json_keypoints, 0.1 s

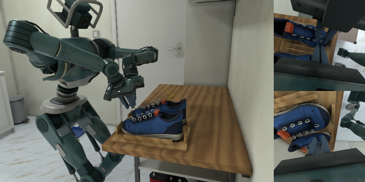R 410 -150 130, 16 47 -87, -97 -9 -23, 15. L 407 -115 127, 23 -44 -87, -97 -9 -20, 4. Base. Camera 795 -931 435, -39 88 -27, 92 40 -3
{"right": {"points": [391.2, -206.7, 233.8, 427.1, -148.5, 133.6, 392.7, -151.8, 125.6]}, "left": {"points": [380.0, -62.4, 231.6, 395.5, -116.4, 124.9, 418.6, -114.1, 129.7]}, "base": [0.0, 0.0, 0.000]}

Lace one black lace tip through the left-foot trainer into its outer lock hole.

{"right": {"points": [391.9, -204.0, 232.6, 427.8, -145.7, 132.5, 393.4, -149.0, 124.5]}, "left": {"points": [379.9, -62.6, 231.6, 397.3, -116.4, 125.3, 416.7, -114.5, 129.4]}}
